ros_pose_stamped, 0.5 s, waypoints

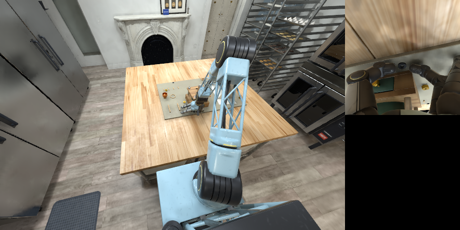R 714 -196 919, 29 -3 -96, 28 96 6, 30, tips 0 -27 156, 30 124 157, 0 26 160, -30 122 159. Base. Camera 14 187 1794, 62 -14 -77, -22 -98 0
pose: {position: {x: 0.7142, y: -0.1961, z: 0.9191}, orientation: {x: 0.143, y: 0.978, z: 0.009, w: 0.148}}
gripper: {position: 0.0303}
thumb: {thumb_x: 0.0000, thumb_y: -0.0273, thumb_z: 0.1556}
index: {index_x: 0.0303, index_y: 0.1244, index_z: 0.1570}
middle: {middle_x: 0.0000, middle_y: 0.0263, middle_z: 0.1600}
ring: {ring_x: -0.0303, ring_y: 0.1222, ring_z: 0.1592}
base: {forward: 0.0000, left: 0.0000, turn_left: 0.000}

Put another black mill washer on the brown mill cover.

pose: {position: {x: 0.7137, y: -0.1950, z: 0.9143}, orientation: {x: 0.144, y: 0.978, z: 0.012, w: 0.148}}
gripper: {position: 0.0211}
thumb: {thumb_x: 0.0000, thumb_y: -0.0224, thumb_z: 0.1579}
index: {index_x: 0.0303, index_y: 0.1252, index_z: 0.1562}
middle: {middle_x: 0.0000, middle_y: 0.0194, middle_z: 0.1601}
ring: {ring_x: -0.0303, ring_y: 0.1251, ring_z: 0.1564}
base: {forward: 0.0006, left: 0.0000, turn_left: -0.001}
